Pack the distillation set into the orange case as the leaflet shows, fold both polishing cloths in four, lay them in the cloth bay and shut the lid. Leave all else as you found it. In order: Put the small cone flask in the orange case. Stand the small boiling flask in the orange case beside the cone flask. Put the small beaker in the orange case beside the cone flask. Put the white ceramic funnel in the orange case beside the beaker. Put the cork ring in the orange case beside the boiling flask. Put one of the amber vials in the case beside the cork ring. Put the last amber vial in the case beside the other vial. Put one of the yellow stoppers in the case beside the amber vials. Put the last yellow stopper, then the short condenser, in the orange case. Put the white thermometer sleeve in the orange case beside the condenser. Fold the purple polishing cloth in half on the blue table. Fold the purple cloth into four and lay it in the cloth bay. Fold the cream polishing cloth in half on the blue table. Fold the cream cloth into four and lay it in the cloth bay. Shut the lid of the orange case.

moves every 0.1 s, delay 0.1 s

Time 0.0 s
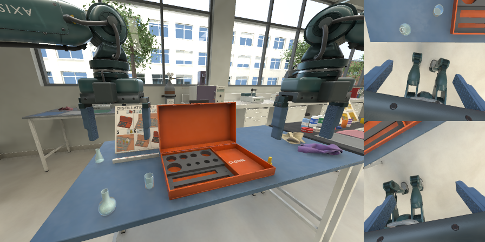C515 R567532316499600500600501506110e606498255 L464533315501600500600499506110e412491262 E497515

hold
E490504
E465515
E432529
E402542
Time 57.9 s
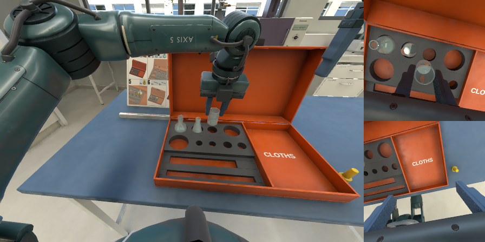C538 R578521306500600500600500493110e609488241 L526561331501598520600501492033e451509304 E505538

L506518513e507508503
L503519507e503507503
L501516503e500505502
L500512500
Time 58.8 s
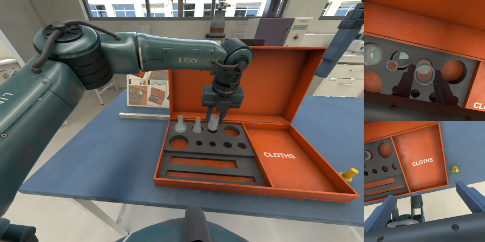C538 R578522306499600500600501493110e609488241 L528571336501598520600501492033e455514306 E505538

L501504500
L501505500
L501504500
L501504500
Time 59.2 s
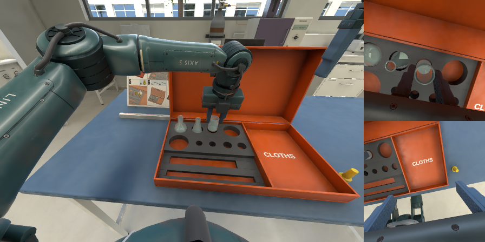C538 R578522306499600500600501493110e609488241 L528573336501598520600501492033e455515306 E505538

L500505500
L500506500
L500505500
L500503500
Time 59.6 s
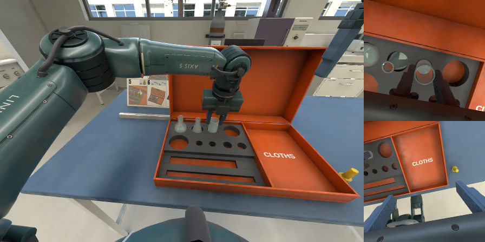C538 R578522306500600500600501493110e609488241 L529575336501598520600500492033e455516306 E505538

hold
hold
hold
L499504500
L499508500
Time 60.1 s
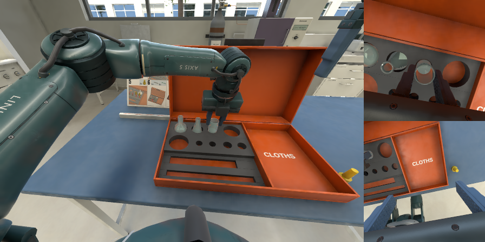C538 R578522306499600500600501493110e609488241 L529576336501598520600500492033e455516306 E505538

L500509500
L500508500
hold
L500502500
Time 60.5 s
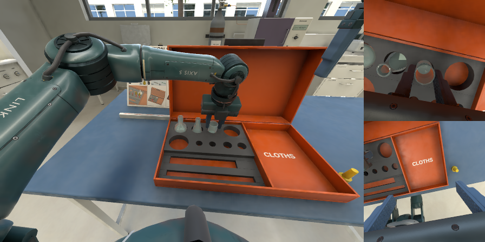C538 R578522306499600500600501493110e609488241 L528579336501598520600501492033e455518307 E505538

hold
hold
L500501500500500500511
hold
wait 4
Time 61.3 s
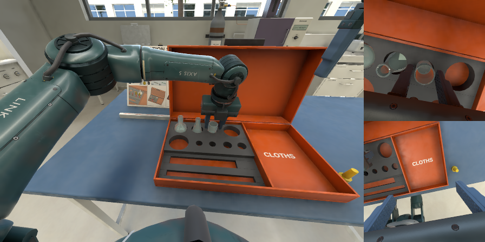C538 R578522306499600500600501493110e609488241 L528580336501598520600500492044e455518307 E505538

hold
hold
L500490499
L500480497
L497470495
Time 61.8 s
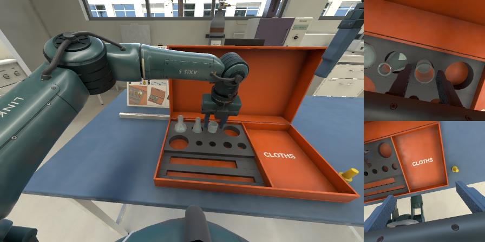C538 R578522306499600500600501493110e609488241 L528577335501598520600500492044e455517307 E505538

L492465492500500500503
L484467489499500500500
L475474486498500500500
L469481484497500500500
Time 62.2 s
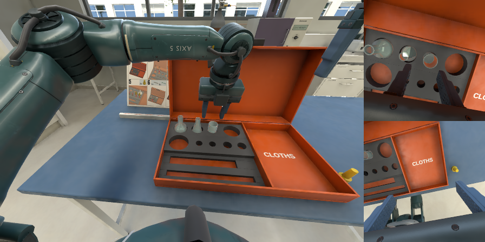C538 R578522306499600500600501493110e609488241 L524564332501598520600500492047e451511305 E505538

L466484483497500500504
L466486483497500500500
L466486483497500500500
L465486483497500501500e468492491
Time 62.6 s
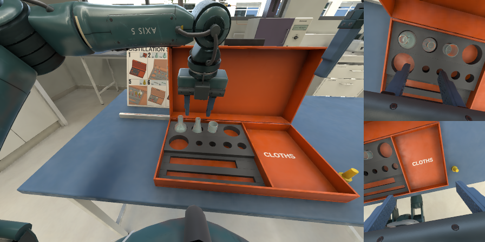C538 R578522306499600500600501493110e609488241 L509557324502599516600499492051e436507303 E505538

L465486483497500501505e467492489
L465485483497500500500
L466486483497500500500
L466486483497500501500
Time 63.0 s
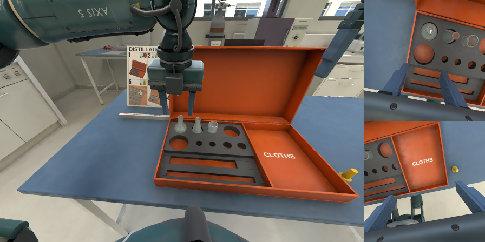C538 R578522306499600500600501493110e609488241 L495551317502599512600499492056e422505299 E505538

L467486483497500501504
L473488487
L481492491498500500500
L491497495
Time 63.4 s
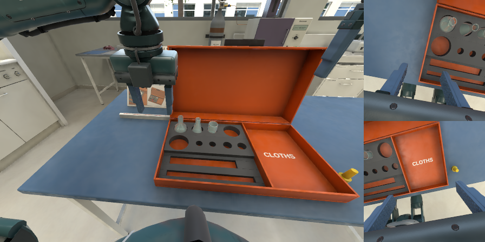C538 R578522306499600500600501493110e609488241 L482545311501600510600499492060e409505293 E505538

hold
L500500500
hold
hold
R500497500 L500498501e501495498
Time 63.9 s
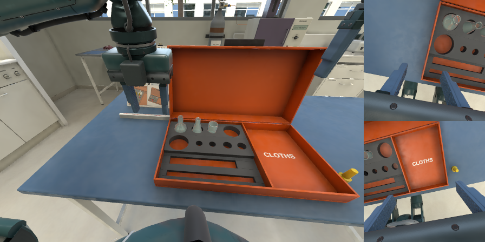C538 R578522306499600500600501493110e609488241 L480545310501600508600499492060e407505292 E505538

R500493500e500493500 L500493500e500490498
R500488500e500488500 L500488500e500486499
R500484500e500483500 L500484500e500483500
R500480500e500480500 L500479500e501480500
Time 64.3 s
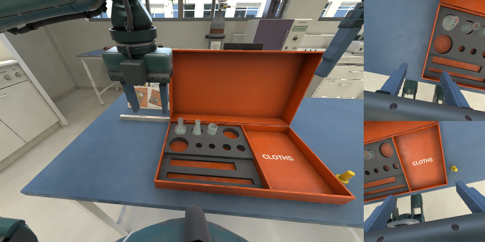C538 R578521306500600500600501493110e609489241 L480544310501600509600500492060e407505292 E505538

R500475500e499477500 L500475500e501478500
R500473500e498477500 L500473500e501477500
R500476500e499478500 L500476500e501478500
R500479500e500479500 L500479500e501479500
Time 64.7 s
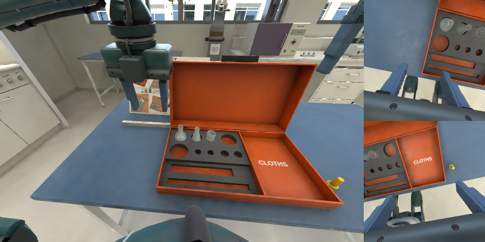C538 R578520307499600500600501493110e608489241 L480543310501600509600499492060e407505292 E505538

R500480500e500480500 L500480500e500479500
R500480500e500480500 L500480500e500479500
R500480500e500480500 L500480500e500480500
R500480500e500480500 L500480500e500480501
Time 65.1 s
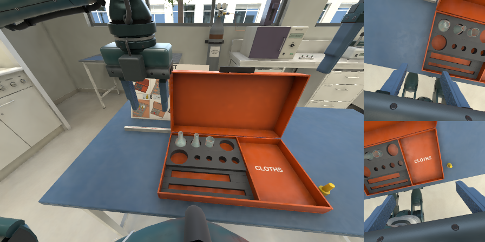C538 R578520306499600500600501493110e608489241 L480543310501600509600500492060e408505292 E505538

R500481500e501480500 L500481500e500480501
R500480500e500479500 L500480500e500479500
R500480500e500479500 L500480500e500479500
R500478500e500479500 L500479500e500478500
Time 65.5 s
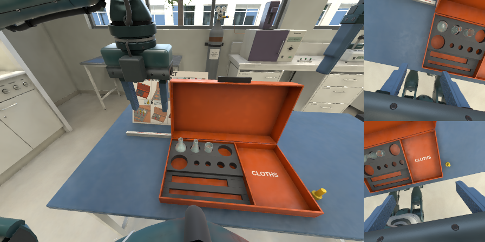C538 R578520307499600500600501493110e608489241 L480543310501600509600499492060e407505292 E505538

R500478500e500479500 L500478500e501478500
R500480500e500479500 L500479500e500479500
R500479500e500478500 L500478500e501479500
R500479500e500479500 L500479500e500479500
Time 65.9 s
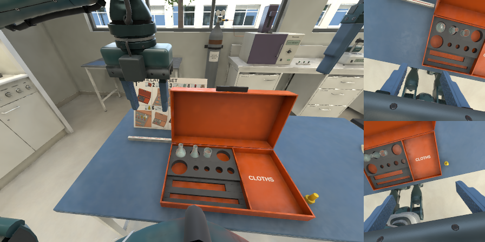C538 R578520307500600500600501493110e608489241 L481543310501600509600500492060e408505292 E505538

R500479500e500479500 L500480500e500479500
R500479500e500479500 L500480500e500479500
R500479500e500479500 L500479500e500479500
R500479500e500479500 L500479500e500479500
